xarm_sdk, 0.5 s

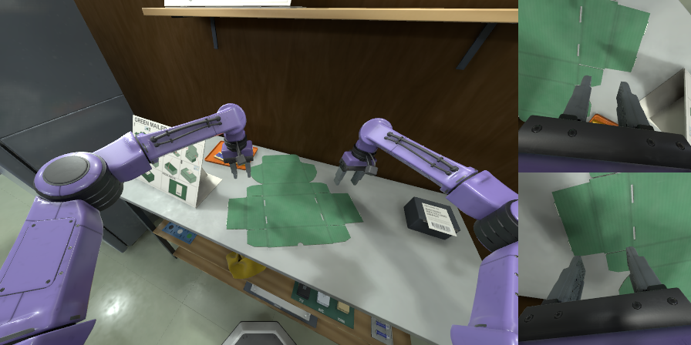R 588 -332 139, -1 7 -100, -7 100 7, 60. L 578 62 187, 0 -7 -100, -6 100 -7, 38. Base. Head 0 44. Camera 132 0 622, 72 0 -69, 0 -100 0
right.set_servo_cartesian([588.4, -332.5, 139.1, 176.0, -0.3, -176.2])
right.set_gripper_position(542)
left.set_servo_cartesian([578.3, 61.9, 187.4, -176.1, -0.1, -176.6])
left.set_gripper_position(343)
base.move(0.0, 0.0, 0.0)
head.move(0.1, 43.9)

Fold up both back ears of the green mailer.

right.set_servo_cartesian([650.6, -328.5, 69.6, 176.0, -0.1, -176.8])
right.set_gripper_position(307)
left.set_servo_cartesian([636.0, 59.4, 83.7, -176.0, -0.1, -176.6])
left.set_gripper_position(253)
base.move(-0.1, 0.0, 0.0)
